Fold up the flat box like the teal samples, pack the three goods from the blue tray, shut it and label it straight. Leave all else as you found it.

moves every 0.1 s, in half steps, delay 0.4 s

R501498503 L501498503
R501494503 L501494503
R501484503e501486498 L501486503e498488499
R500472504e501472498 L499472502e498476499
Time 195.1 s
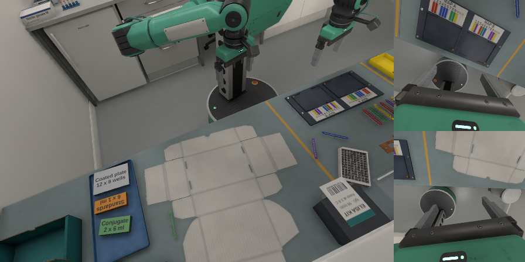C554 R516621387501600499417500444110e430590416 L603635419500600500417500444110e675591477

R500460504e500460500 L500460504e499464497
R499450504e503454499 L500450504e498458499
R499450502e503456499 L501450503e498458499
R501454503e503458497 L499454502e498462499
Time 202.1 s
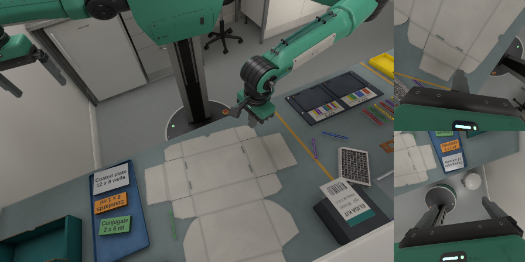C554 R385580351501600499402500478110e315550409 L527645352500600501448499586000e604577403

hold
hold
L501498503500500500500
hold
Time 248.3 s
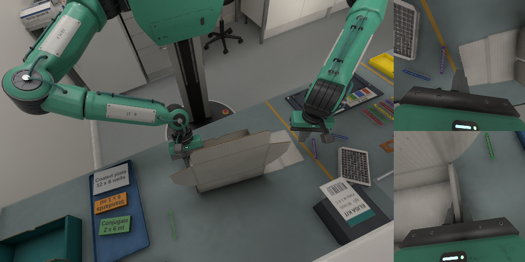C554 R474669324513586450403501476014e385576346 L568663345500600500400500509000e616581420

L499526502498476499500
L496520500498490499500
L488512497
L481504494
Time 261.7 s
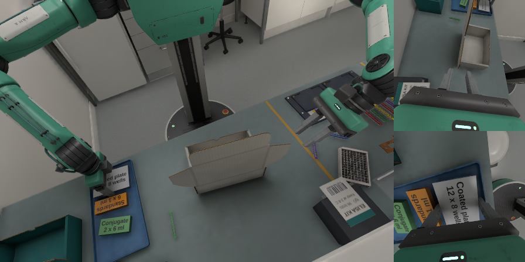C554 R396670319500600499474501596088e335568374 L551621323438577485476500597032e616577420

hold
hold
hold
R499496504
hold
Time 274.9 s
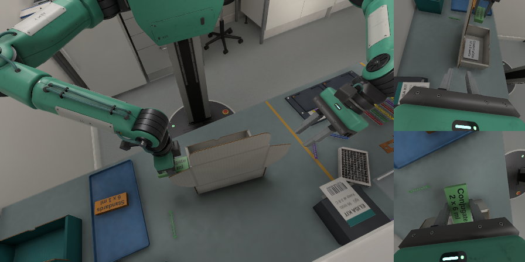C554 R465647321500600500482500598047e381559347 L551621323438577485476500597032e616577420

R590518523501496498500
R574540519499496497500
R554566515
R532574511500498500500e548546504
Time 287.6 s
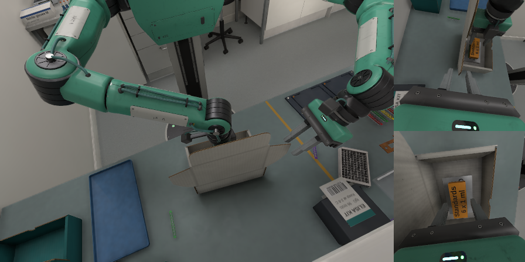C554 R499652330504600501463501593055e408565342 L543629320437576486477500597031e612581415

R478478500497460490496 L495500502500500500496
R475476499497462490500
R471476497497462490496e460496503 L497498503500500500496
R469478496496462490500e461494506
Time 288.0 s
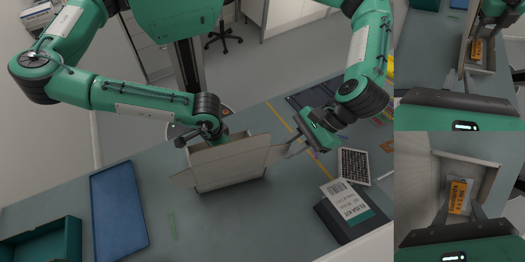C554 R496647331510599502439505579051e401564343 L541633320437576486477500597023e611583414

R468478494496462490496 L499498502500500500496
R466480493496462490500
R468480494493462491495 L499496502498500499497
R470484494493462491500
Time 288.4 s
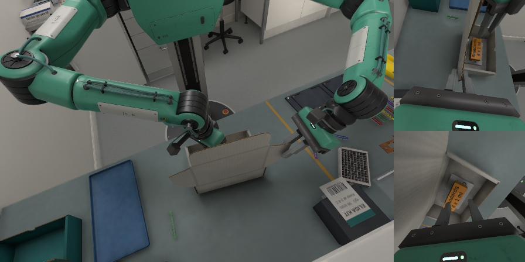C554 R492643330515599504422510561043e394563343 L540633320437576485477500597015e610583414

R470482494494460489500 L499498502501500498497
R470482494494462489500
R470482494491462490500e464502509
R472484495491462490500e463498511
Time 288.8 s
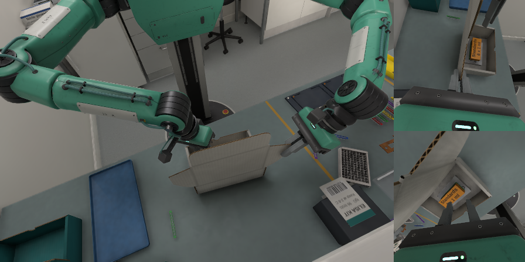C554 R485638328522597505408519534034e382563346 L540633320437576485477500597006e611583414

R472482495489462489500
R471482493489464489500 L497498501500500500506
R470482494489464489500
R470484494489462489500
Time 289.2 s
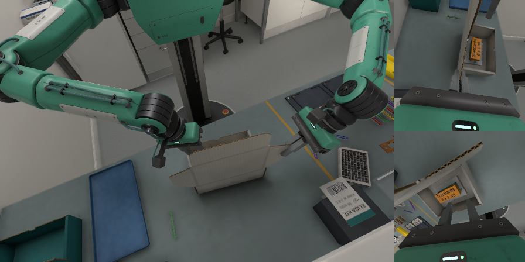C554 R479635327528596507404527506034e374563349 L540633320437576486477500597002e610583414

R470482494489462489500
R470482494487464489500
R472482495488464487500
R471484493487464489500
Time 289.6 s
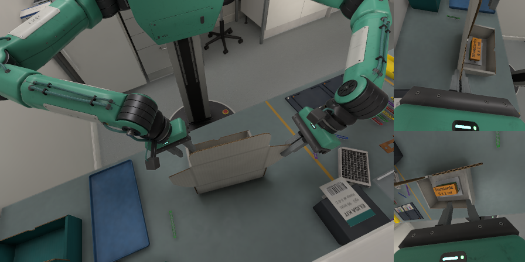C554 R474632325533594508408534482034e368564351 L540633320437576486477500597002e610583413

R473484493485464488500
R475484492485464488500e478502513
R476484490485466488500
R478484485484466487500
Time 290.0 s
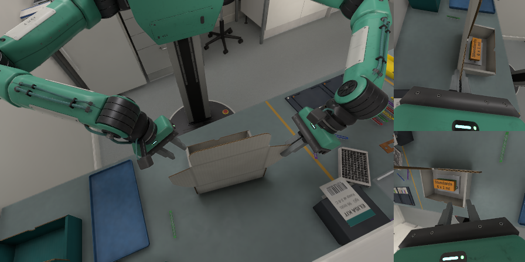C554 R467628324539591510421539452034e359567356 L540633320437576486477500597002e610583413

R480486486484466487500
R483488484483464489500
R484488481481466488500
R487490478482466486500
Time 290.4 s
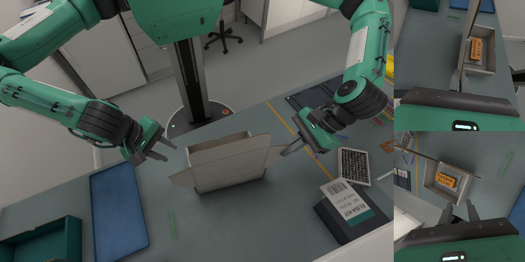C554 R462625321545589511440539430034e353568359 L540633320437576486477500597002e610583413

R490490477482466486500
R493492474481468488500
R496494473481468488500e511508494
R497492471479468487500
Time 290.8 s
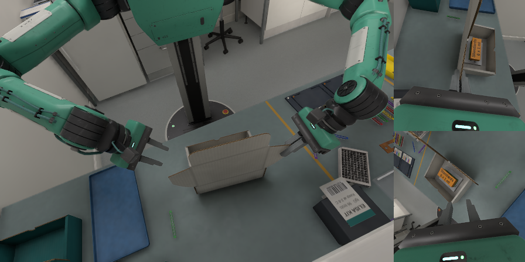C554 R458623317550586512463534414034e351570361 L540633319437576486477500597002e610583413

R497492471480468486500
R497496471479468487500
R497494469477468487500
R497494469477470487500
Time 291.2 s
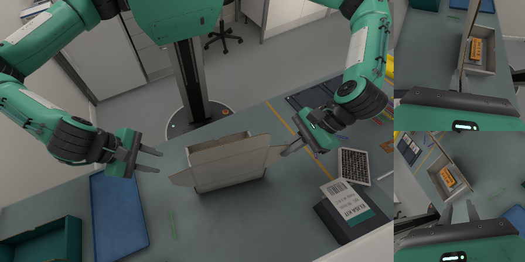C554 R457622311555582514488524404034e352572360 L540633319437576486477500597002e610583413

R503496471479472487500
R518518488487482490500
R533540503
R539546511e526520489
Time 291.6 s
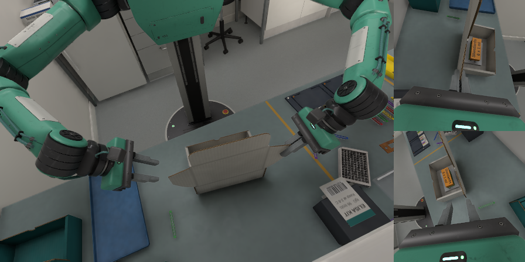C554 R456621304560579515512509401034e354576359 L540633319437576486477500597002e610583413

R537540510499500502496e526514489
R529532509e523512490
R522526509500500500496e517514494
R513516505
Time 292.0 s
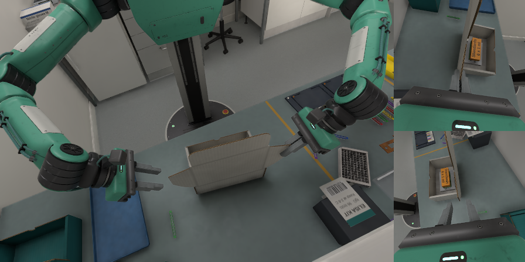C554 R461626302563576515523501403034e358580357 L540633319437576486477500597002e610583413

R507510505500500500496
hold
R501500503498500499496
R501498503
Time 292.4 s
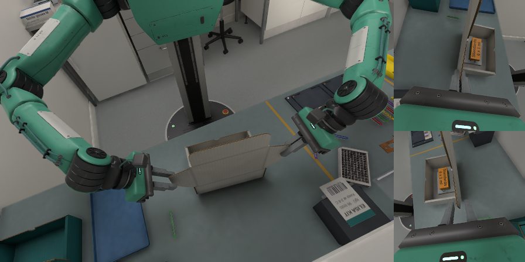C554 R467633303562577515523501403026e361582356 L540633319437576486477500597002e610583413

R499498502500500500496
hold
R499496502500500500496
hold
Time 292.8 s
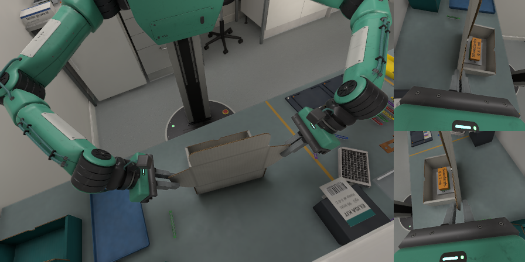C554 R467634303562577515523500403018e362583356 L540633319437576486477500597002e610583413

R501498503500500500497
L499498504
R501498503500500500497
L499496504
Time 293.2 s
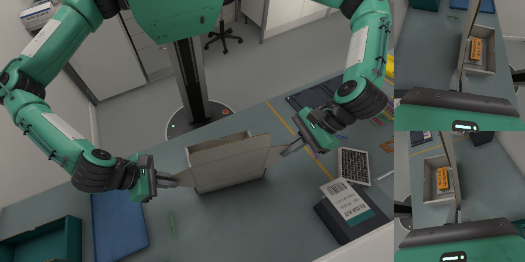C554 R467634303562577515523500403009e362583356 L540633319437576486477500597002e610583413

hold
R499498502498500499506
hold
hold
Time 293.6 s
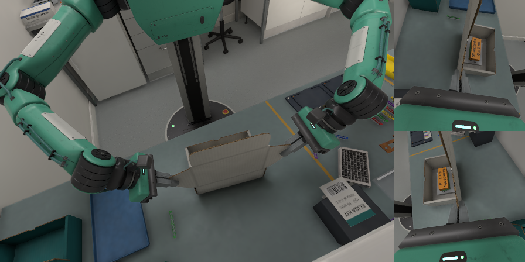C554 R467634303562577515523501403002e362583356 L540633320437576485477500597002e611583414

L499498504500500500500
hold
hold
hold
R498498510500516500500 L497498507500484500500
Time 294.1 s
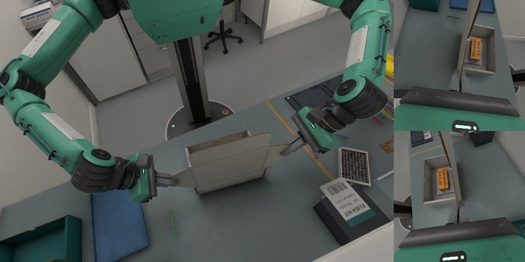C554 R467634303562577515523500403003e362583356 L540632320437577485477500597002e611583414

R496498516498532499500 L497498514498470499500
R496498520498538499500 L494498519498462499500
R496498520498538499500 L494496519498462499500e518484524
R500500517500538500500 L494498515500460500500e517478522
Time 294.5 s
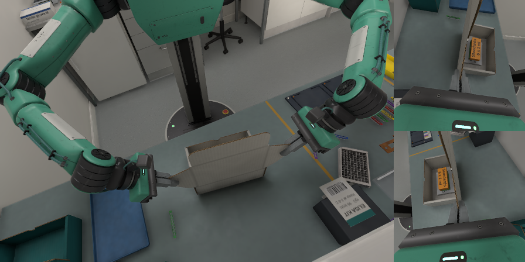C554 R467634303563577513519500402003e360583357 L540633320438577483474500596002e611582415

R500500517500538500500e479476509 L494498515500460500500
R501500520500538500500e484480507 L491498516500462500500
R501498520498540499500e490484504 L491496516498462499500
R501500520500538500500 L490498515498460499500
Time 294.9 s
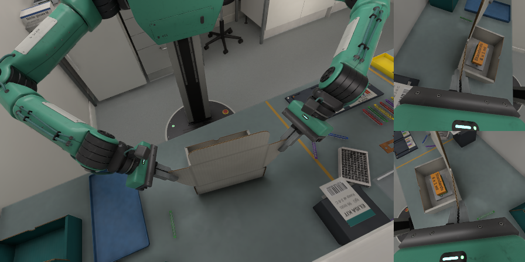C554 R467634307564577494492499400003e353580361 L539633323445576466448501586002e616579422

R503500519500538500500 L488498515500460500500
R504500517500538500500 L489498513500462500500
R506500517500540500500 L487498512499462502500
R509500516500540500500 L487498512497460501500
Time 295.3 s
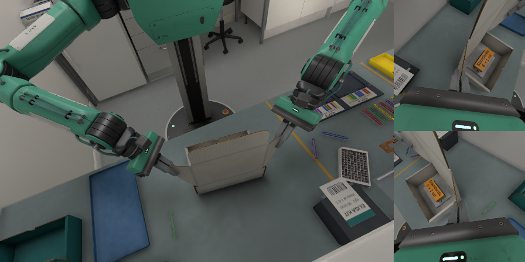C554 R467634311560576476465498406003e350577362 L537633326457576451427502568002e618577425

R509500516498538499500 L485498511497460501500e486520481
R509502516496538499500 L484500509496462500500e485522479
R509502516496538499500 L483500510495462502500e480526475
R510504517495538496500 L483502510493462502500
